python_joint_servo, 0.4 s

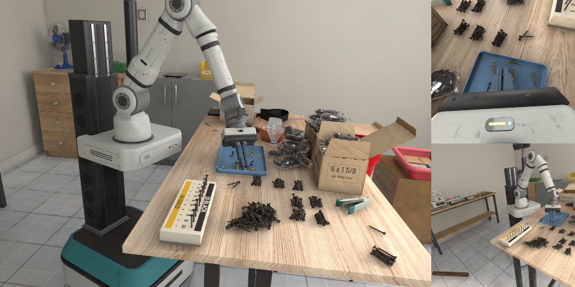R joints -13 27 128 -95 37 -37, 571 -20 21, 51 -49 -71, -70 -72 0, 2. Torso joints 339. Base. Camera 969 -876 412, -48 81 -33, 85 52 4
arm.servo_j([-0.223, 0.475, 2.230, -1.658, 0.639, -0.638])
arm.gripper.move(0.002)
torso.move(0.339)
base.move(0.000, 0.000, 0.000)

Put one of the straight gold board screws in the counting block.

arm.servo_j([-0.141, 0.339, 2.164, -1.167, 0.526, -1.050])
arm.gripper.move(0.000)
